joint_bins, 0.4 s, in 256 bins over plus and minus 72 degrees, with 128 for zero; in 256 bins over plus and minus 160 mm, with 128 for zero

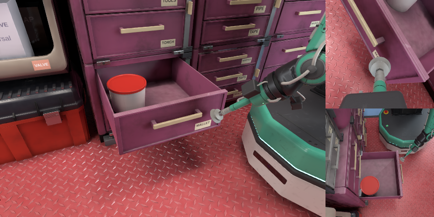R joints -9 38 86 45 -98 39 124, 451 -107 72, 34 -57 -75, -43 -80 42, 40. Torso joints 347. Camera 796 279 440, -33 -75 -57, -92 40 2

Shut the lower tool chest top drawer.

128 129 128 127 128 128 127 255 128
